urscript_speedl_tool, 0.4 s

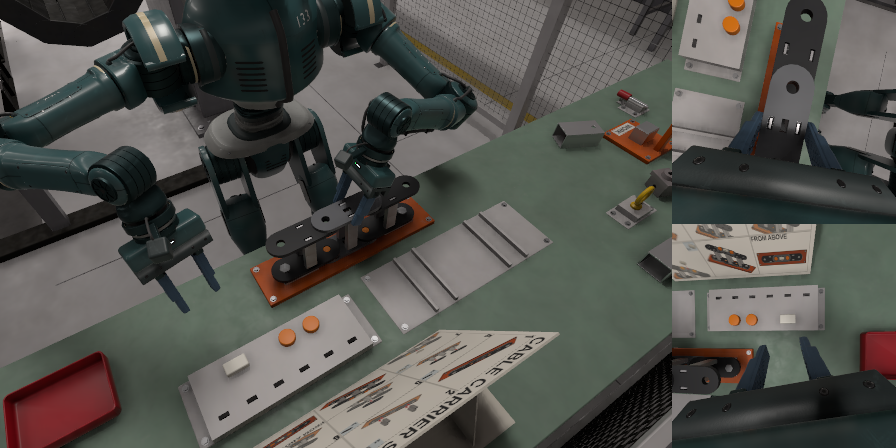R -216 558 328, 27 92 -28, -73 1 -69, 43. L 21 621 558, -33 92 -20, -52 0 85, 58. Base. Camera 746, 0 77 64, 100 1 0

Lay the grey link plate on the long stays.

speedl(in_tool([0.000, 0.000, 0.000, 0.00, 0.00, 0.00]), a=5) # right
rq_move(154) # right
speedl(in_tool([0.000, 0.000, 0.001, 0.00, 0.00, 0.00]), a=5) # left
rq_move(89) # left
set_base([0.000, 0.000, 0.000])
